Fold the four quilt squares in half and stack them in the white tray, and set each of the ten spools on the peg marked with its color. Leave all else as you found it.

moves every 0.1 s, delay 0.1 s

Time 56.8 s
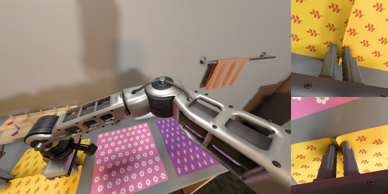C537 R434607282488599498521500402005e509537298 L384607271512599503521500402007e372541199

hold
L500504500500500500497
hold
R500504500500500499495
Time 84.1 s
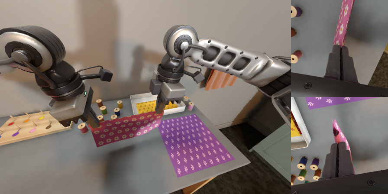C537 R510564311487599501528505404002e586529304 L460564296510599508528505404002e387514267

Le500497499
hold
hold
hold
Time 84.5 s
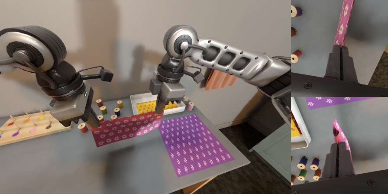C537 R510564311487599501528505404002e586529304 L460564296510599508528505404002e387513267

hold
R502500503501500501500 L501500503
R504500507 L504499508501500500500
R508499514502501501500 L508499515502501500500
R512498521 L512498521503501501500
R515498526503501501500 L515498526503501501500
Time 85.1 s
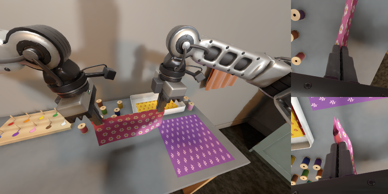C537 R512563315486599503528507404002e589530302 L463564301510599509527506404002e391512271

R517498528504501501500 L516498530503501501500
R517498529504501501500 L516498531504501501500
R517498530504501501500 L516497531504501501500
R517498530504501501500 L517497531504501500500
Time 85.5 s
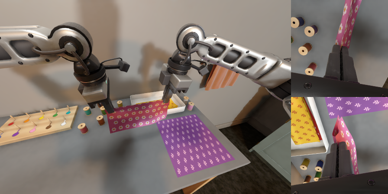C537 R520562329484598509526513404002e593531300 L471562316508599514525512404002e400512279

R517498530503501500500 L517497531504501500500
R517498530503501500500 L516498532504501501500
R516499531504501501500 L515499532504500501500
R514500532505501501500 L514500532504500501500
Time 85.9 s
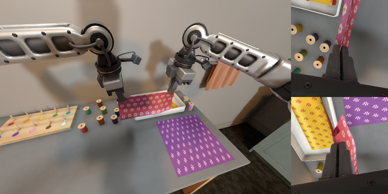C537 R527562341484598513525517405002e595531299 L477562328508598519524516404002e410512285

R513501532504501501500 L513501533505500501500
R512502533504500501500 L512501534505500501500
R512502533505500501500 L511502534504500501500
R512502533505500501500 L512502533504500501500
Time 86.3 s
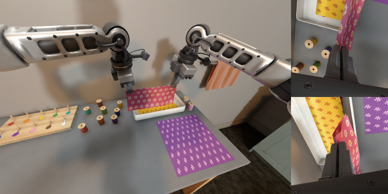C537 R533562355482597519524523406002e593532300 L483562342506597524524522405002e421513290

R511502533504500501500 L512502533505500501500
R510503534504500501500 L510503533505500501500
R509504533505500501500 L508505533505500501500
R506507532505501501500 L506507532505500501500
